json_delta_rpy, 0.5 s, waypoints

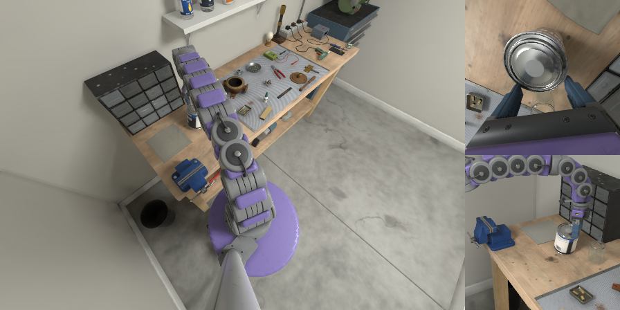R 672 -247 128, -2 -1 -100, 78 63 -2, 84. Base. Camera 18 95 804, 33 -33 -88, -70 -71 0

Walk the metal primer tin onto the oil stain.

{"arm": {"position": {"x": -5.2, "y": 20.6, "z": -8.8}, "rotation": {"roll": 0.5, "pitch": -1.1, "yaw": 31.1}, "grip": 0.88}, "base": {"forward": 0.1, "left": 0.0, "turn_left": 0.0}}
